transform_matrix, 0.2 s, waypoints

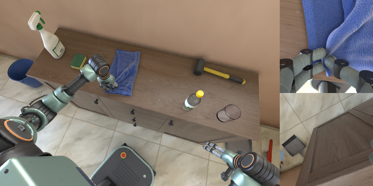R 482 -265 71, 12 3 -99, 0 100 3, 126, tips 0 -75 146, 12 74 147, -12 74 147. L 407 382 27, 0 0 -100, 51 -86 1, 0, tips 0 6 143, 12 -9 145, -12 -9 145. Camera 258 18 782, 29 26 -92, 66 -75 -1
right matrix: -0.993 -0.003 0.121 0.482 0.001 1.000 0.029 -0.265 -0.121 0.029 -0.992 0.071; gripper: 0.126; thumb: 0.000 -0.075 0.146; index: 0.012 0.074 0.147; middle: -0.012 0.074 0.147
left matrix: 0.858 0.514 0.004 0.407 0.514 -0.858 -0.004 0.382 0.001 0.005 -1.000 0.027; gripper: 0.000; thumb: 0.000 0.006 0.143; index: 0.012 -0.009 0.145; middle: -0.012 -0.009 0.145

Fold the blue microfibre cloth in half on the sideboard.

right matrix: -0.993 -0.002 0.119 0.482 0.002 1.000 0.031 -0.265 -0.119 0.031 -0.992 0.071
left matrix: 0.857 0.515 0.011 0.405 0.515 -0.857 -0.013 0.384 0.003 0.017 -1.000 0.039; gripper: 0.028; thumb: 0.000 0.029 0.146; index: 0.012 -0.027 0.146; middle: -0.012 -0.027 0.146
